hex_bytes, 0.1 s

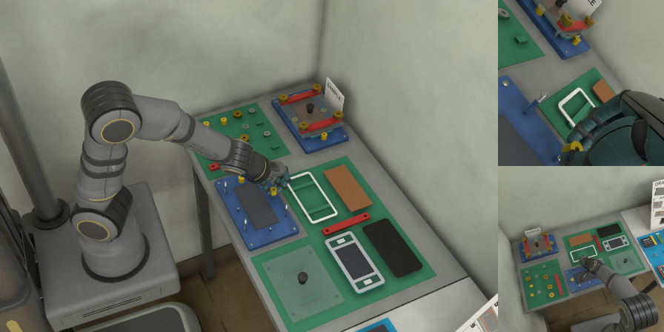R 55 1074 881, 0 100 0, 85 0 53, 8, tips 13 30 105, 18 50 105, 4 51 105. Base. Camera 1923, 0 75 66, 100 0 0

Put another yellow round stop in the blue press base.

8057F7819800800800FFF800800800800800800800800800800800800
